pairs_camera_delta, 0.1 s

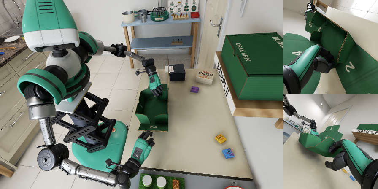R 29 220 774, 47 -7 88, 21 -96 -19, 35, tips 15 22 125, 24 72 126, 6 72 125, -10 40 66, -22 39 59. L 120 0 1047, 56 66 50, 19 -69 70, 0, tips 16 -37 124, 25 -50 124, 6 -48 124, -10 -43 56, -22 -42 51. Base. Camera 784, -11 -72 -69

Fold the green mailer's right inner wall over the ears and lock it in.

R: position x=+5 y=-16 z=+10 rotation rx=-2.6 ry=-2.5 rz=-4.6 grip=+1 thumb thumb_x=+0 thumb_y=+0 thumb_z=+0 index index_x=+0 index_y=+0 index_z=+0 middle middle_x=+0 middle_y=+1 middle_z=+0 little little_x=+0 little_y=+0 little_z=+0 | L: position x=-4 y=+20 z=-9 rotation rx=+0.7 ry=-9.5 rz=-12.5 thumb thumb_x=+4 thumb_y=-34 thumb_z=-17 index index_x=-5 index_y=+12 index_z=-6 middle middle_x=-1 middle_y=+12 middle_z=-7 ring ring_x=+0 ring_y=+0 ring_z=+0 little little_x=+1 little_y=+0 little_z=+0 | base forward=+0 left=+0 turn_left=+0.0
